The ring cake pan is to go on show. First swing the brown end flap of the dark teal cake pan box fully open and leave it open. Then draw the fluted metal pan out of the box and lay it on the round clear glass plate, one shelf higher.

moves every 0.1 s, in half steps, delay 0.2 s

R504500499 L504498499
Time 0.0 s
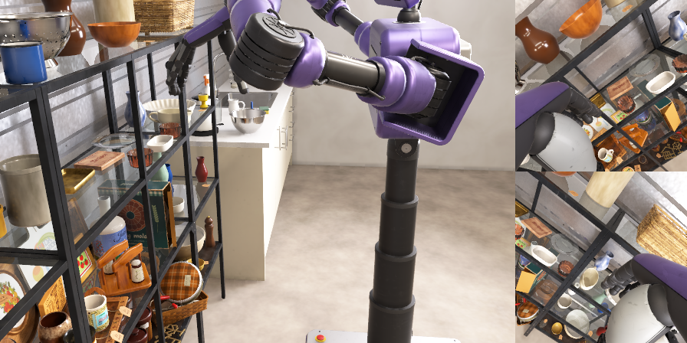C521 R495559751500600501401500514168t526481716i537682718m507683719r478684713l451681680e586528847 L464574618500600499599500486168t526519716i537318718m507317719r478316713l451319680e511531495

hold
Ri501500500m501500500r500482502l500496502
Ri503500500m502500500r501428488l503461511
Ri504500500m503500500r503398448l510407492
Rm503500500r504415408l513395443
Rr503462421l509435421
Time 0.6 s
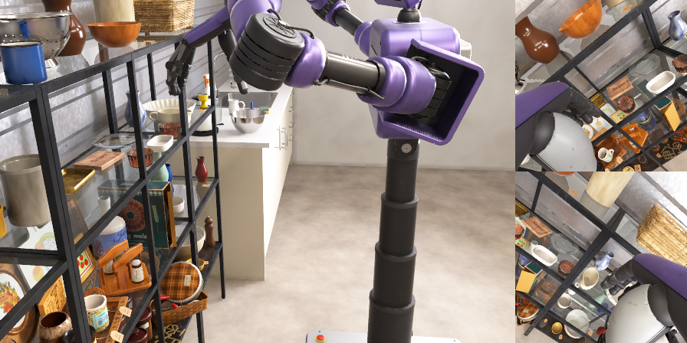C521 R496560751500600501401500514168t526482716i538682718m508683719r478654714l452669686e586528847 L464574618500600500599500486168t526519716i537318718m507317719r478316713l451319680e511531495

Rr502493459l502483439
Rl500501478
Rr501500497l500503492
Rr500501498l501502495 Lt512493502i501494498m500498500
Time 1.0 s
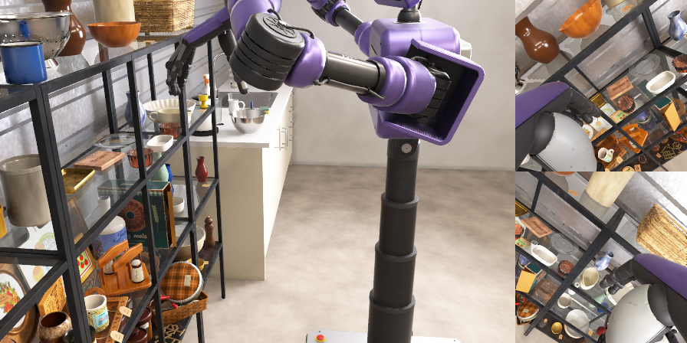C521 R496559751500600501401500514168t526481716i541682718m511683719r482570619l463566614e586528847 L464574618500600499599500486168t526519716i537318718m507317719r478316713l451319680e511531495

Lt564454501i503474488m500484498r499493498l499499499
Lt600402477i507449470m500460492r498479493l495492495
Lt586360441i508442458m500440479r494449474l489482487
Lt515352419i506461468m501438465r493450471l482468473
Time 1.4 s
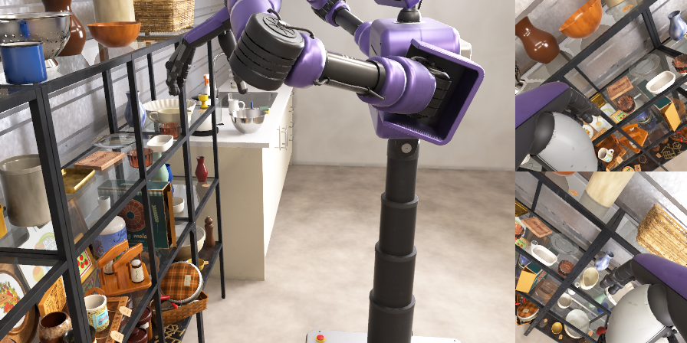C521 R496560751500600501401500514168t526481716i541682718m511683719r483570616l463569605e586528847 L464574618500600500599500486168t549507719i538310715m507312719r478314712l451320680e511531495

Lt467396437i503483483m501467477r494459470l484472474
Lt467454473i502493492m501482484r497484486l490484483
R504496499 Lt484489496i502494493m500495495r499495495
Lt496509514i503510509m500538525r501518515l499501500
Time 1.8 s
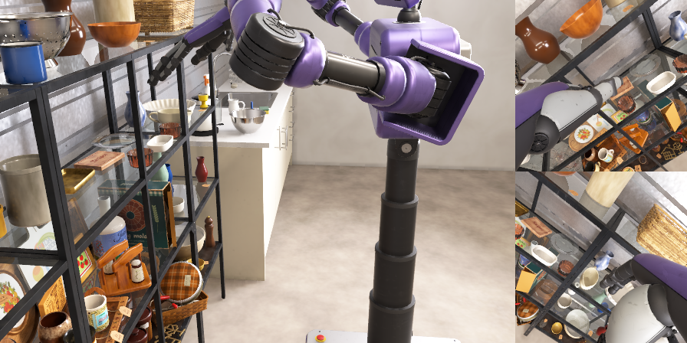C521 R495560751500600501401500514168t526481716i541682718m511683719r483570616l463569605e586528847 L464573618499600500599500486059t618334638i545257680m508240687r471257681l435295661e511531495

Lt485520524i504523520m500641530r506606535l504543523
Lt471531527i505533524m501686461r511673484l520616509
Lt459531518i502536520m502637399r511650410l529636451
Lt472521511i500525511m501549406r506569397l518586416
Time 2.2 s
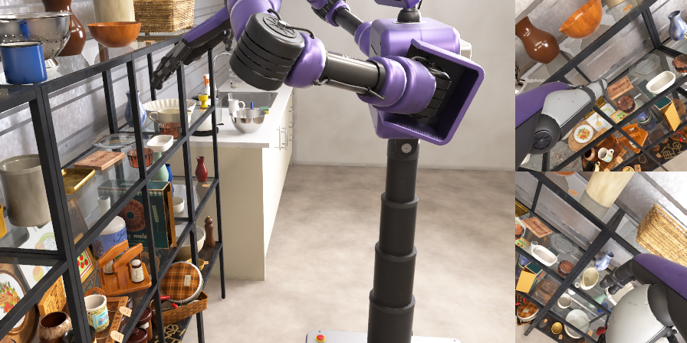C521 R496559751500600501401500514168t526481716i541682718m511683719r483570616l463569605e586528847 L464573618500600499599500486024t597332648i548270692m508294717r472287700l433302667e511531495

Lt487504496l512524437
Lt498503500m500499490r500498486l504499474
Rt500501500i501498501m500499500 Lt499502501r500499496l502499491
R503506497497504497500t500509502i501488501m500491500 L505514505500500502500t500504502l500498495
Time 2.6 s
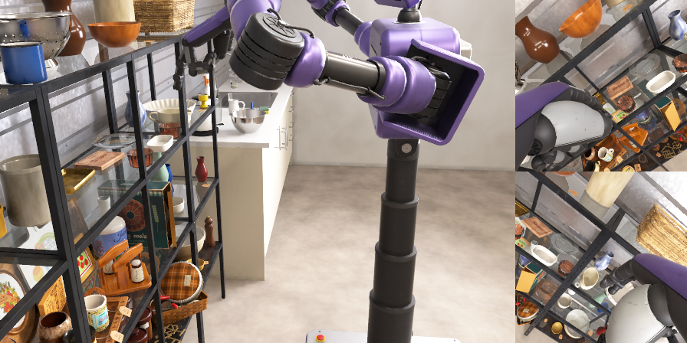C521 R496559751500600501401500514168t526481716i541682718m511683719r483570616l463569605e586528847 L464573618500600499599500486000t559361666i550308712m509430615r483435607l460436605e511531495

R506518493492508492500t500514502i500485501m500488500 L506536516501500504500l500499498
R509530490487512486500t500514501i500489500m500488500 L507562531502500507500t499501499r500500499
R509540488484516482500i500490499m500488500 L507584541502498509500
R512546486482520479500i500489500m500488500 L508598545502498511500e464546537
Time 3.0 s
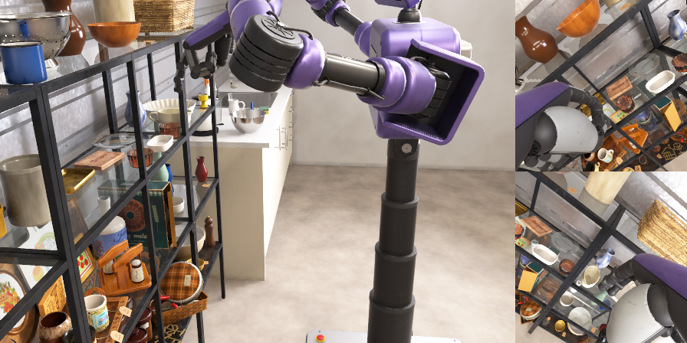C521 R496561750503600498402503517158t526488718i542670720m511675719r483570616l463569605e586529847 L464577619498600500599502486000t559363665i550308712m509430612r483434603l461434596e510533496

R514546487483522477500i500489500m500488500 L507600547502498511500e463548540
R516542485483522477500t500503498i500488500m500488500 L507598547502498511500e462550544
R514542483483522477500t500510500i500489500m500488500 L505598547502500511500
R514540485485522478500t500512500i500488500m500488500 L499600547502500511500
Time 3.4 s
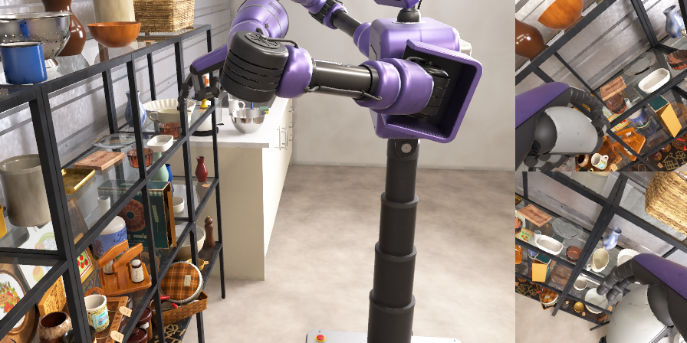C521 R499571747517597483407521530134t526498718i541657720m511660719r483570616l463569605e583532847 L464598629491600500599509488000t557364665i550308712m509430612r483434603l461434596e504540502

R514540487487522476500t500512500i500488500m500488500 L494600548502500509500
R514536485487522476500t500511500i500488500m500488500 L490598549504498509500e469566550
R516536485489524477500t500511500i500488500m500488500 L486596548503498511500e473564553
R518534486489524477500t500511500i500488500m500488500 L484596550503500513500e476566550
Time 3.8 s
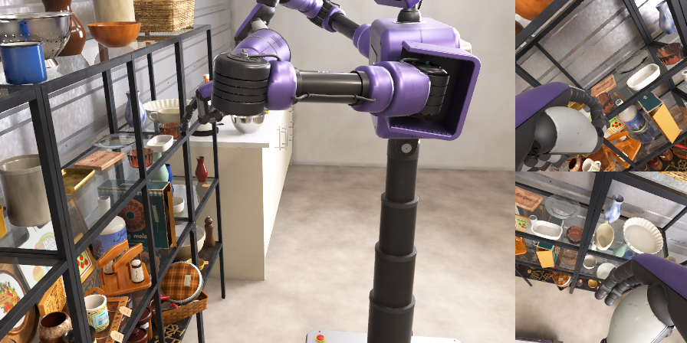C521 R502580742529590467419542542106t526510718i541641720m511644719r483570616l463569605e580536847 L463619639483599500598517489000t557364665i550308712m509430612r483434603l461434596e496551513

R518534486489524477500t500511500i500488500m500488500e470514487 L480596549503500511500e477572552
R516532485492524475500t500511500i500488500m500488500e470512487 L474594547503498511500e486574550
R514530485492522475500t500511500i500489500m500488500 L470592548503498511500e486570550
R514530485494522476500t500511500i500494500m500495500 L470592548503500513500e489568553
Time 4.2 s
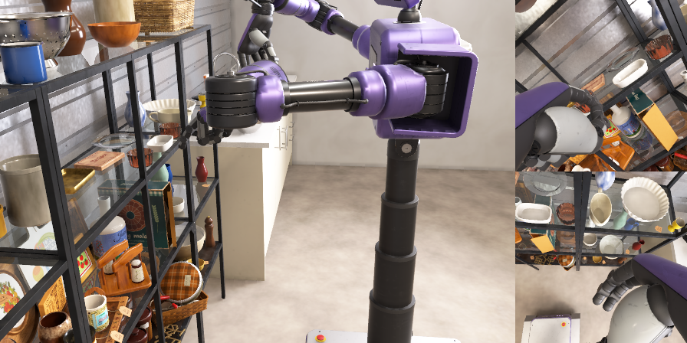C521 R506588738537580452438559551077t526524718i541626720m511628719r483570616l463569605e578539847 L458641650476597501597524490000t557364665i550308712m509430612r483434603l461434596e490564526

R515528487494524476500t500511500i500497500m500495500 L467592550503500513500e493572554
R517528488496524474500t500512500 L465590549505498512500e496570550
R515528487496522474500t500501500m500499500 L461588548505498512500e499568553
R514528485496522474500t500508498i499495499m500495498r500500498l500500498 L465576541505500512500e502560542
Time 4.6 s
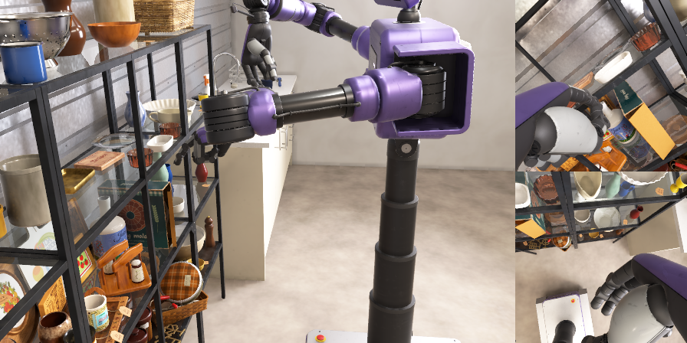C521 R509595734541569440462573557053t527538718i541616720m511618719r483570616l463569605e576542846 L450661661469595501595531491000t557364665i550308712m509430612r483434603l461434596e487577540

R514526485498522475500t500505500i500500499m500499500r499500500l500500499 L474558531503500511500e503548530
R513516491498516481500t500509499i500497499m500497499r500500499l500500499 L486534517e504532519
R509504496t501516497i499494499m500493498r500501495l501501496 L496510507
R504498499500500500500t500499500i500502500m500501500r500500501l501500501 L502498500503502503500
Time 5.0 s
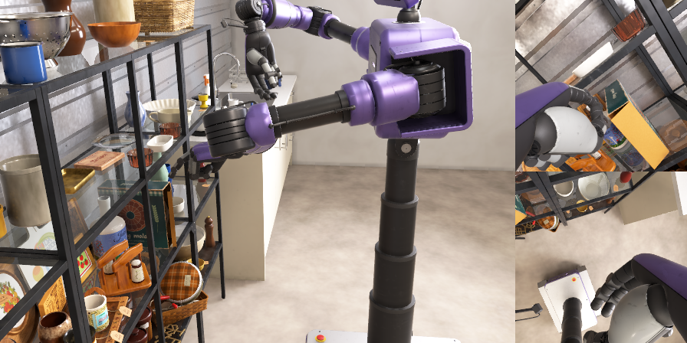C521 R512601731542559430488579560040t527547717i541612719m511613718r483570615l462569604e574545846 L442678670463593501593537493000t557364665i550308712m509430612r483434603l461434596e487588550

Rt499496501i501504501
Rl500499503 L501500496502500500500
hold
R504496499
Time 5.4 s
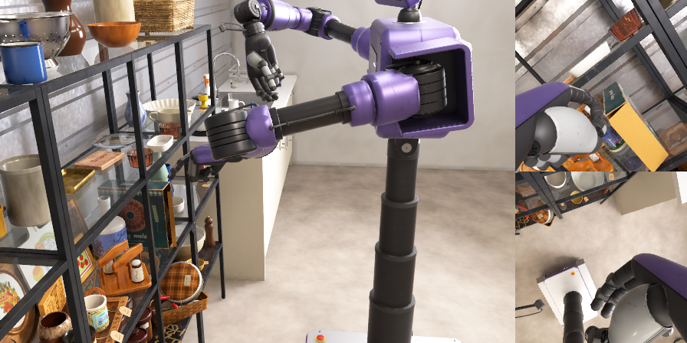C521 R513601730541557429493580560036t527551717i541613719m511613718r483570615l463569604e574545846 L441680671461592503592539493000t557364665i550308712m509430612r483434603l461434596e487590551

R506494499 L504496501
hold
R504498499
hold
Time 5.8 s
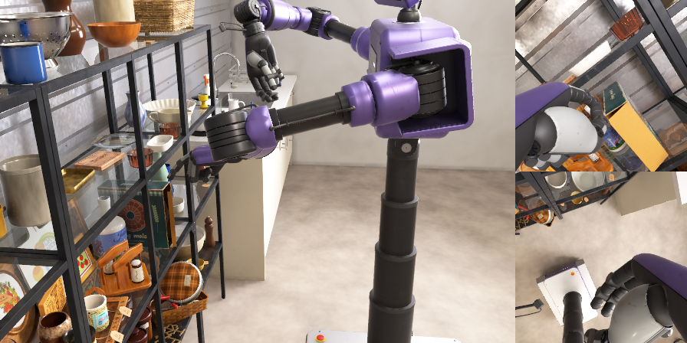C521 R513601730542557429493580560039t526549717i542615719m511615719r483570616l462568604e574545846 L441680671461592503592539493000t557364665i550308712m509430612r483434603l461434596e487590551

hold
R508508494499510487500 L492516500
R515520487499522477500 L482532500
R514526487500524473500 L480542499500498500500e504524509
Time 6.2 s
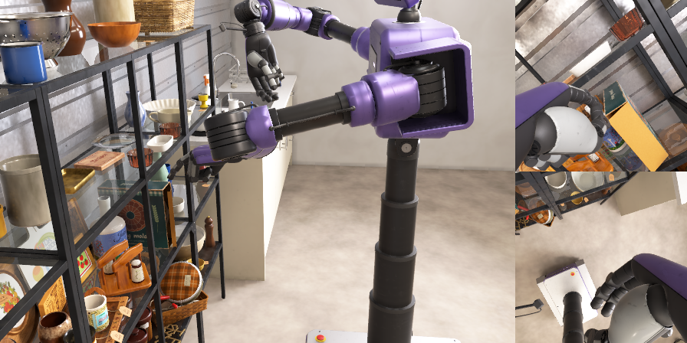C521 R513601730542557429493580560039t526549717i542615719m511615719r483570616l462568604e574545846 L441680671461592503592539493000t557364665i550308712m509430612r483434603l461434596e487590551

R513524489501524471500 L485540501e503522511
R515522487501522471500 L496534501e504524507
R515522487501522471500 L504528499e505524505
R514522487501522471500 L514522501e504522509
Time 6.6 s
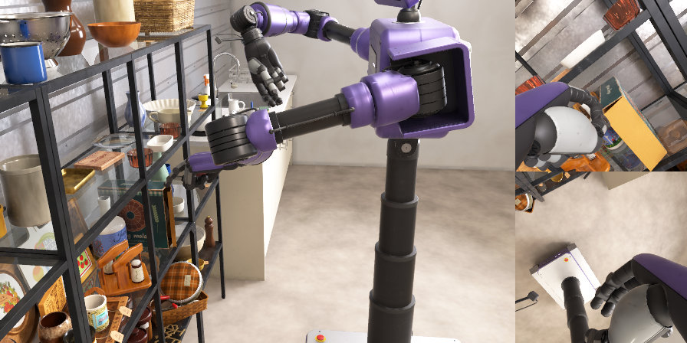C521 R515606727538550422519578559039t526549717i542615719m511615719r483570616l462568604e572548845 L437688671462592502592538494000t557364665i550308712m509430612r483434603l461434596e488594552

R512522486503520472500 L525524506e504524515
R513522489503520472500 L545524519500500500500i500504502e505528528
R514518487503520472500 L556516532500500502500i500502501e506530543
R515518487505520472500 L557512545499500506500e506532559
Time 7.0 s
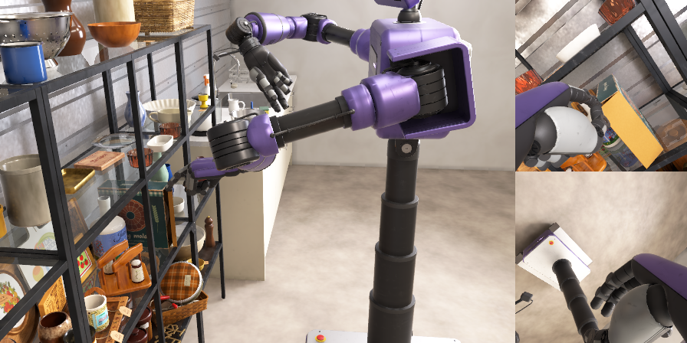C521 R517611724534543416546570555039t526549717i542615719m511615719r483570616l462568604e570551844 L439694672461592503592539494000t557364665i550306712m509430612r483434603l461434596e488598553

R513518489505518472500 L548516555498500508500e509536572
R511518488505518470500 L532518563498500510500e513536581
R511518488505518470500 L516518568500500510500i500501500e514530578
R513518489505518470500 L501516564500500508500e514524567
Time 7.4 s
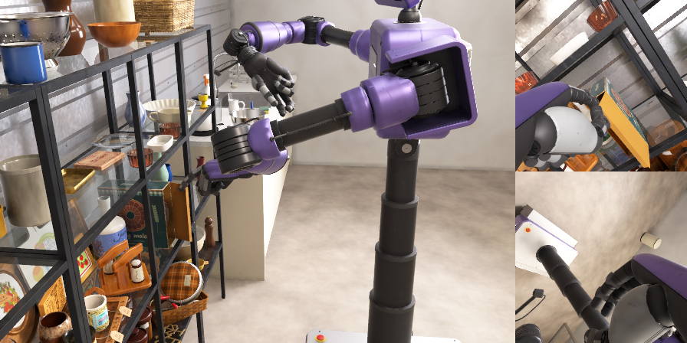C521 R520615721529539413568555548039t526549717i542615719m511615719r483570616l462568604e568554844 L450697681457590504590543494000t557364665i550307712m509430612r483434603l461434596e490604565

R514516487505518470500 L490512557501502506500e513520555
R512516486507516471500 L483508545501502506500i501502501e511514540
R511516488507516471500 L485506529502502507500i501500501e510514527
R511514488507516471500 L505506503502496507500e511518515
